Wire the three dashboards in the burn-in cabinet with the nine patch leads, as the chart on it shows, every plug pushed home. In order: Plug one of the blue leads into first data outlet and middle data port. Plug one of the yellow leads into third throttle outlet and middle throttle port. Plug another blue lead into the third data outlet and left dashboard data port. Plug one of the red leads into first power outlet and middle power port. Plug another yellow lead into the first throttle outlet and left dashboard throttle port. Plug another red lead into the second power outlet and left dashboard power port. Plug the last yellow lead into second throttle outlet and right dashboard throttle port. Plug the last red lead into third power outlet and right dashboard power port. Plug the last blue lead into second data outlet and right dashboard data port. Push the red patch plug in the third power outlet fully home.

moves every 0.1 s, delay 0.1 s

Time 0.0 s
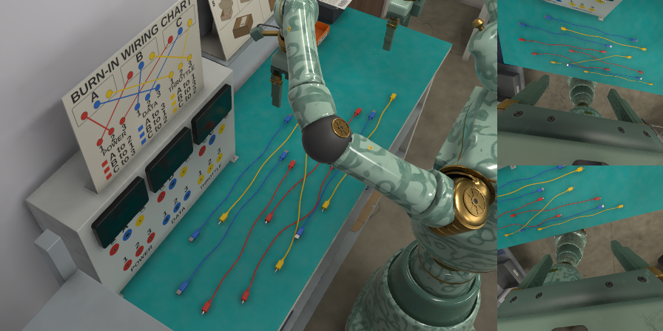C552 R601728541500600500555500584110e661696573 L526720481500600501554499584110e538686412

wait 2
L500500501
L499501502501499501500
L497502504502499503500
R501499499 L496503506503499504500
R501499499 L495504509503499505500e500501501
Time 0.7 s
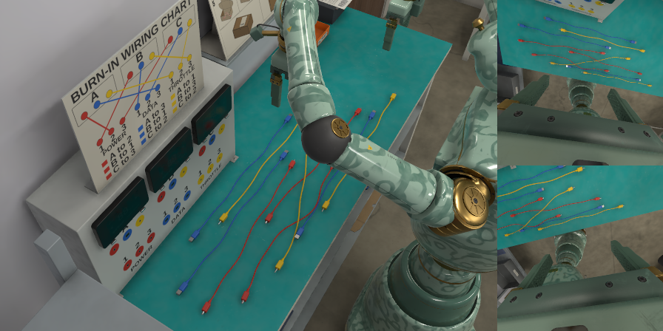C552 R601729541500600500555500584110e661696573 L526721482498600502554499584110e538687412

L494505511504499506500e501499501
L492505514505499507500e500501502
L490505516507499508500e499502501
L489505518508499509500e499502501
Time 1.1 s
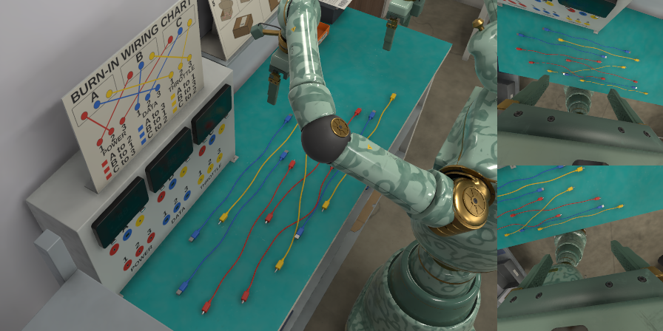C552 R601728541500600500555500584110e661696573 L523723487490599507552499585110e538687413

L488504521509500510500e498505502
L487503525510502512500e498505503
L486501527512503514500e498504502
L486498530513505515500e499503501
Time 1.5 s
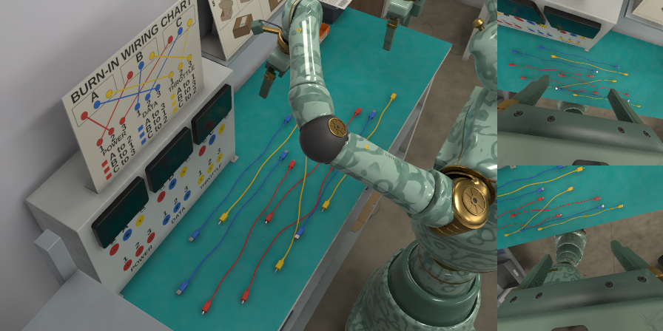C552 R601728541500600500555500584110e661696573 L518725495476595519553496585110e537689415

L487495533514507516500e498506502
L488492536515509518500e498505503
L492488538516512519500e498505502
L497483540517515520500e498505502
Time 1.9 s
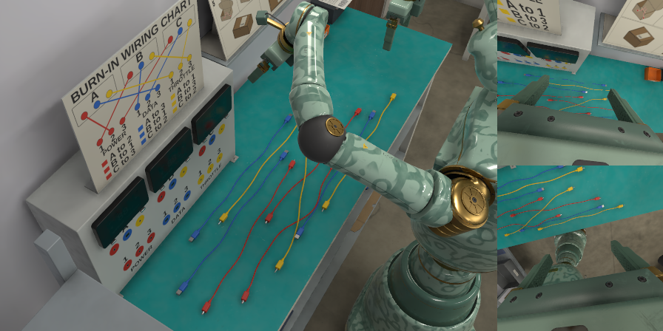C552 R601728541500600500555500584110e661696573 L512724509459582539561493579110e537690416

L503480542517517522500e498506503
L510477542517520523500e497508503
L517477539516523524500e497507501
L519478533514524525500e496508498
